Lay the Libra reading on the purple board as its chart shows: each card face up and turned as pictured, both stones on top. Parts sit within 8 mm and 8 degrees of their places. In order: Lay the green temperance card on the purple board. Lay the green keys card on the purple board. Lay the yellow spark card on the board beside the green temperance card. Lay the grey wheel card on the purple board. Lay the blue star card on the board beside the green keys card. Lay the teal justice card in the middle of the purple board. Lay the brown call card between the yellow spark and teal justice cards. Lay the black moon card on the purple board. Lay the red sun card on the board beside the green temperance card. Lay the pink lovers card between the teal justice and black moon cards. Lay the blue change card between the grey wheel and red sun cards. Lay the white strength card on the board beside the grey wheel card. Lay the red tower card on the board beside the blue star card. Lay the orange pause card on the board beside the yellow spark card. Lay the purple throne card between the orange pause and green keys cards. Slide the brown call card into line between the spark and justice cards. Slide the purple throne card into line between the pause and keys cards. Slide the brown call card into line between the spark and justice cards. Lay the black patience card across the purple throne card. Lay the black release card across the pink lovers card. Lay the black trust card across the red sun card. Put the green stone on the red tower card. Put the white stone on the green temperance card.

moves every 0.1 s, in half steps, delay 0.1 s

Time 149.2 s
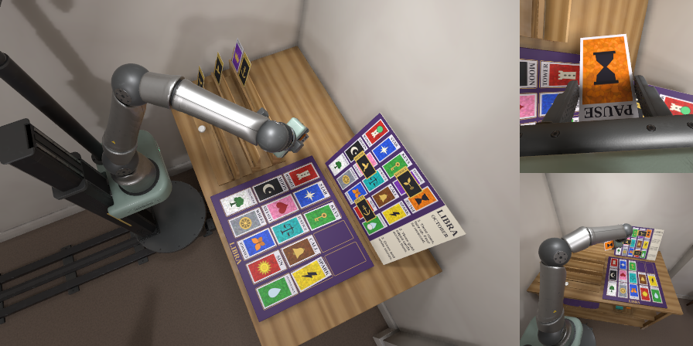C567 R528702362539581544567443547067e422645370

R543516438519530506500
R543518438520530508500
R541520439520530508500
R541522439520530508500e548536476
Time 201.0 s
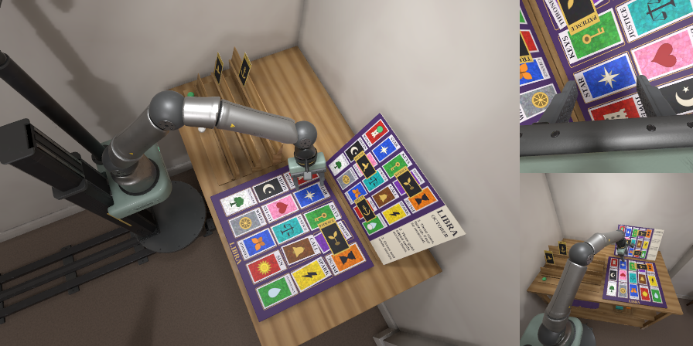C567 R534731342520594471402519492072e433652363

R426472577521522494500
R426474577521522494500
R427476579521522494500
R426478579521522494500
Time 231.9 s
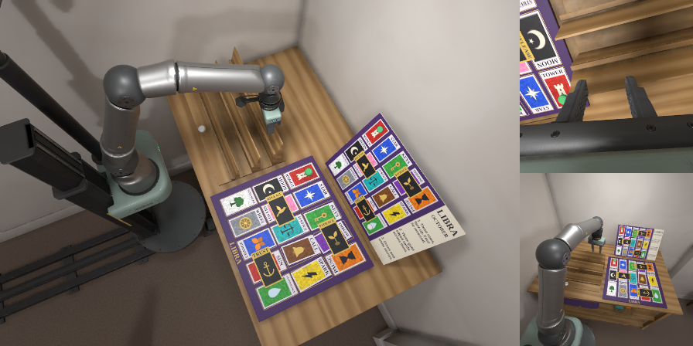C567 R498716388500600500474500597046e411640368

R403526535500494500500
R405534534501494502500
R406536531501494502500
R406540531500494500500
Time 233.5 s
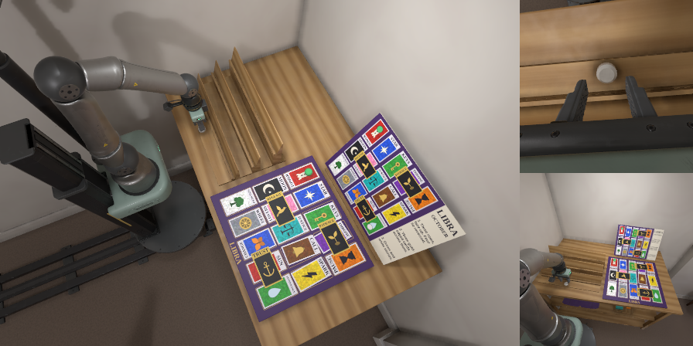C567 R437750410500600500462500592046e382633366

R500514500
R500528500
R500534500
R498534501
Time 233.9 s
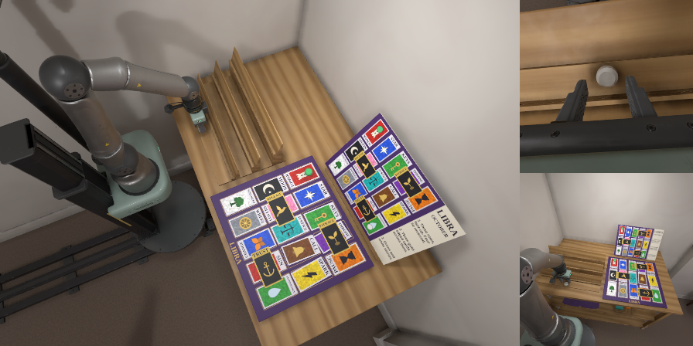C567 R437755409500600500462500593046e386634368

R500532500
R500526500
R500514500
hold
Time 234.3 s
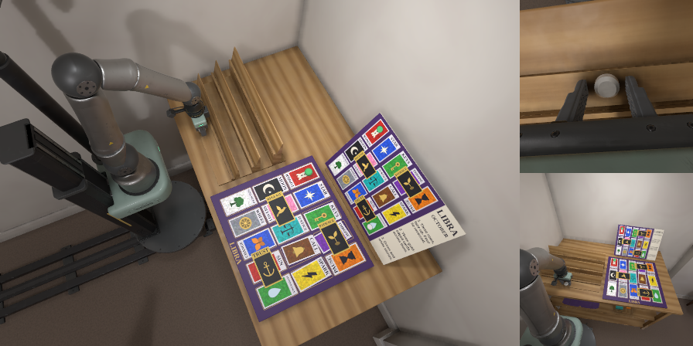C567 R436761410500600501462500592046e391634370

hold
R500500500500500500477
hold
hold
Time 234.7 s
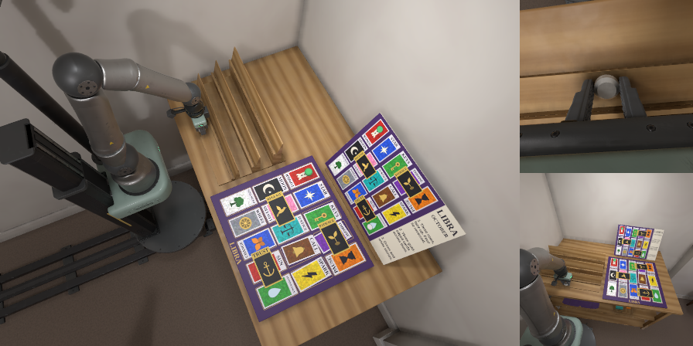C567 R436761410500600501462500592029e391634370

hold
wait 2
R501482497
R505466488
R516466461500502500500
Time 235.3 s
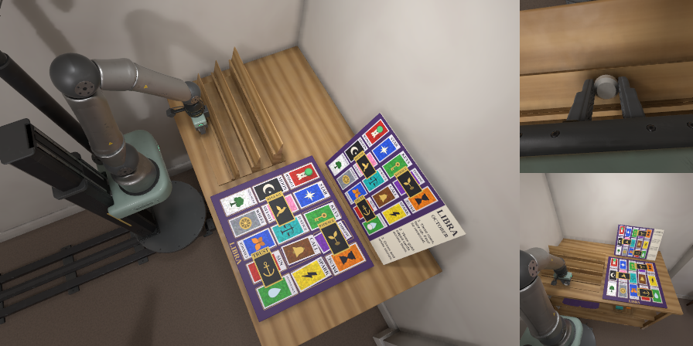C567 R437757409500600501462499593029e387634369

R528472435498504501500
R536480415498510501500
R540488406500514500500
R540492402500514500500
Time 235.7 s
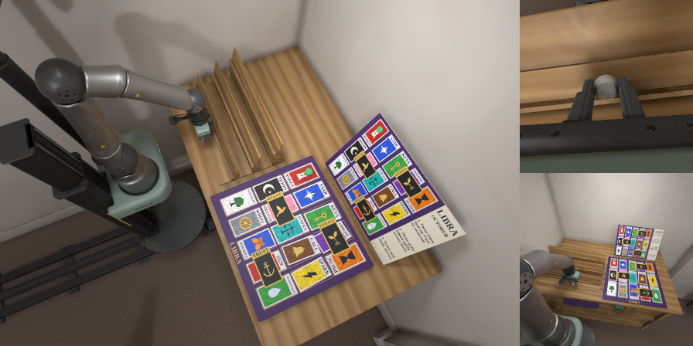C567 R445752391500600501468499595029e383633364

R540494402497514499500
R541496404497514499500
R541496404500514500500
R542498401500516500500
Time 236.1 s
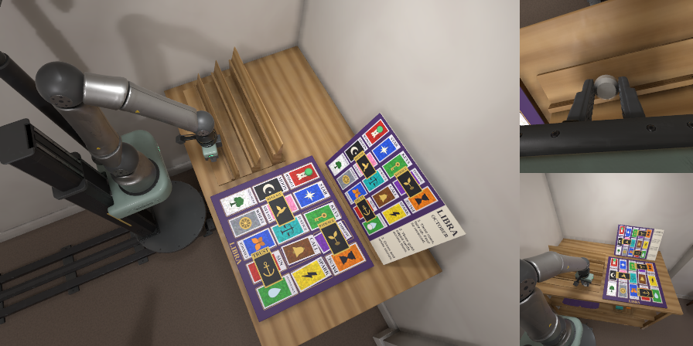C567 R454751369500600501479499598029e386633362

R542498401497516499500
R541498404497514499500
R541498404499514498500
R543498403500516500500
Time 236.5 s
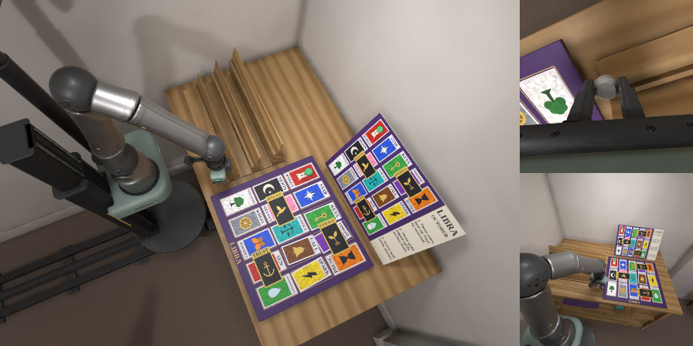C567 R463751347500600501490499600029e394635360

R541498404498516501500
R540498402497514499500
R540498402499514498500
R541498404500514500500
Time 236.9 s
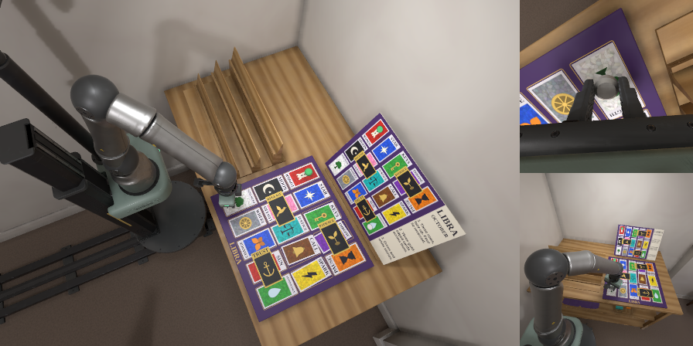C567 R472750326500600501502499600029e406638355

R541496404500514500500
R541496404499516498500
R540496402499516498500
R541498404500514500500
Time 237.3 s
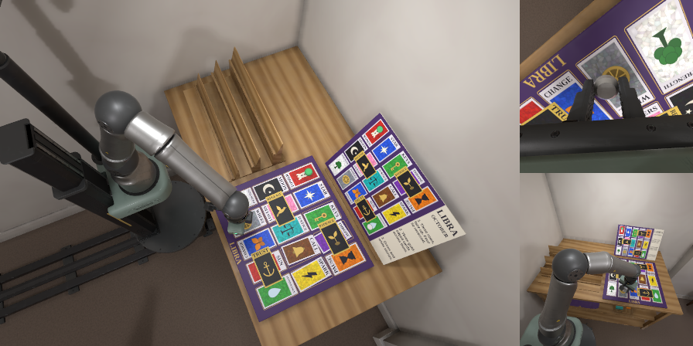C567 R482749304500600501514499599029e418644347

R541498404498514501500
R543498403497514499500
R541498404499516498500
R540500402499516498500
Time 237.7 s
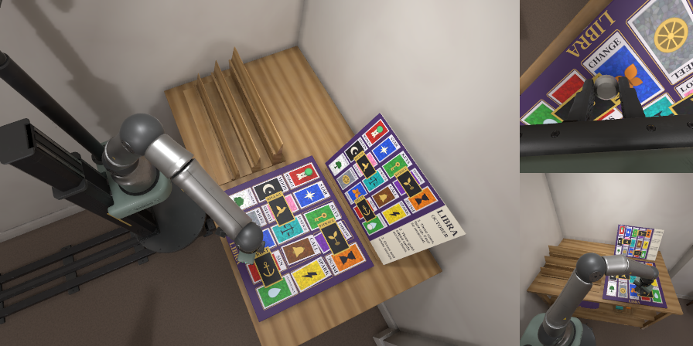C567 R491749282500600500525500597029e430653337

R540502402500514500500
R541504404500514500500
R540508406499514498500
R535516422499510498500
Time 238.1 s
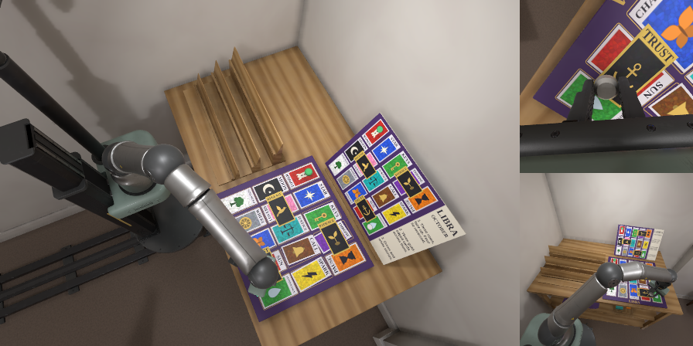C567 R500750261500600501536500593029e439668323

R526522440499506498500
R514526466
R504528489
R500518500
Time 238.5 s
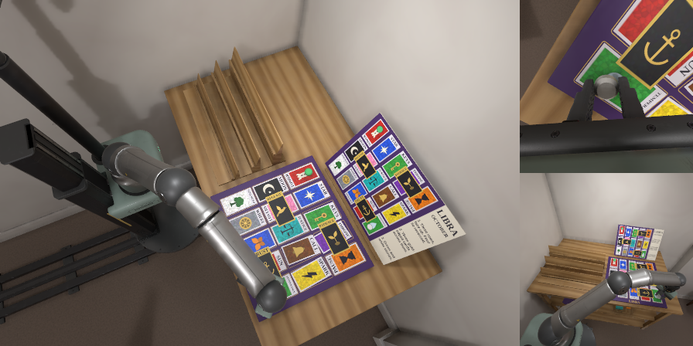C567 R504755252500600500538500592029e443677316

R501506502
hold
hold
R500506500
R500512500
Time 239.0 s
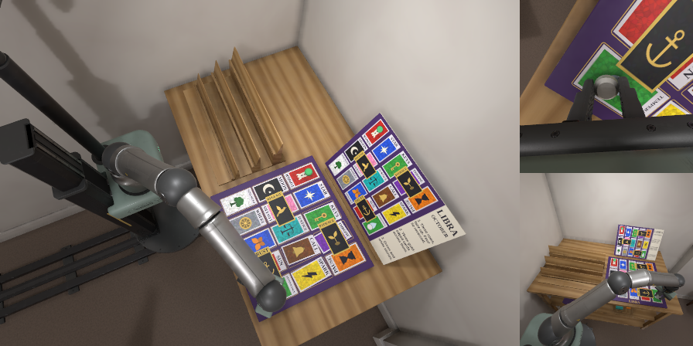C567 R504757253500600500538500592029e443677317

R500516500
R500514500
R500510500
R500504500500500500517
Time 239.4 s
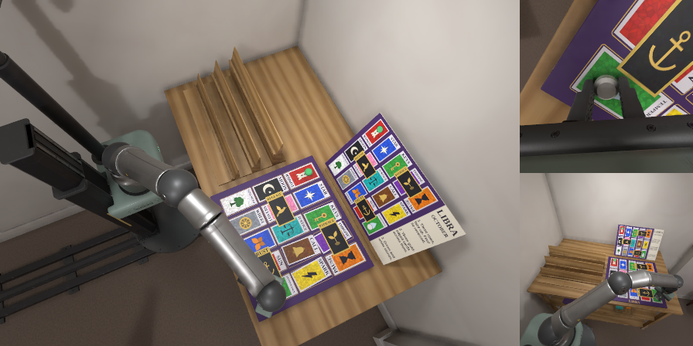C567 R504759252500600500538500592029e444678316

hold
hold
hold
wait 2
R498476501500500500534
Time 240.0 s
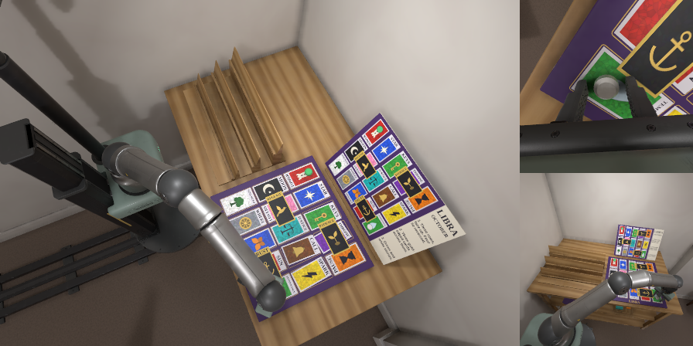C567 R504760252500600500538500592046e444678316

R497450504
R490426507
R486414512
R478408520
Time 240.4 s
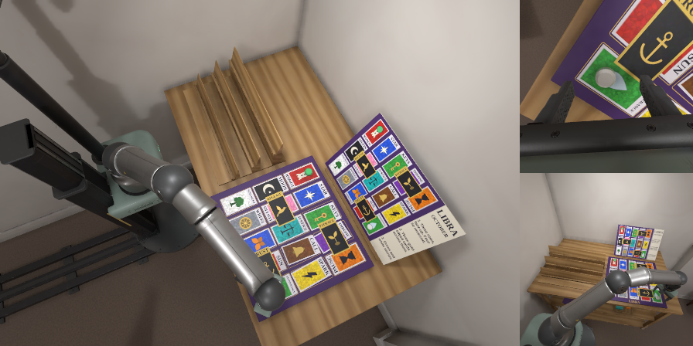C567 R502744254501600500538500592080e440671319

R472412525
R467420528
R467430528
R473448522
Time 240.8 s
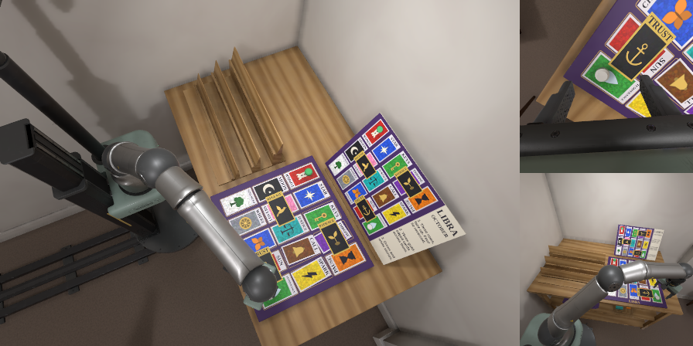C567 R495727260501600500538500592080e433660325

R479466517
R489484510
hold
hold
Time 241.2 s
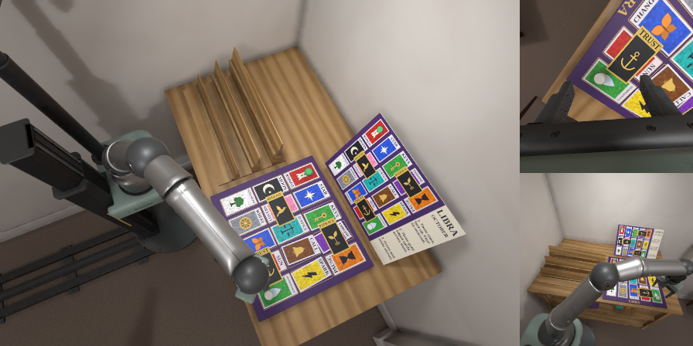C567 R492722262500600500538500592080e430657328

hold
hold
hold
hold
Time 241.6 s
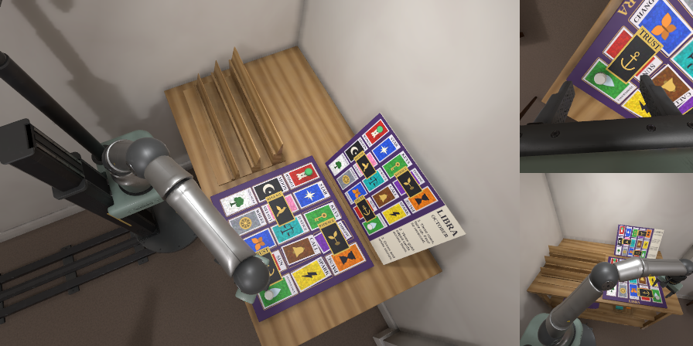C567 R492722262500600500538500592080e430657328

hold
hold
hold
hold
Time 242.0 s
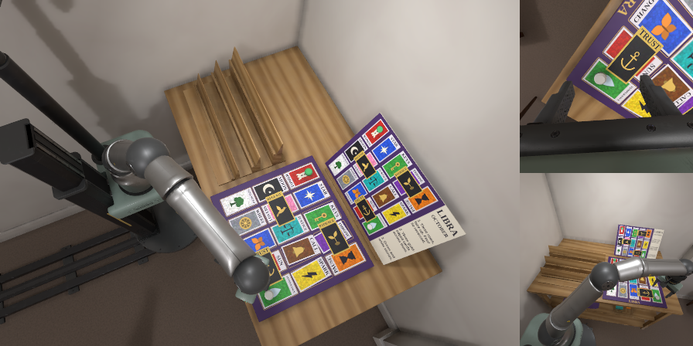C567 R492722262500600500538500592080e430657328

done
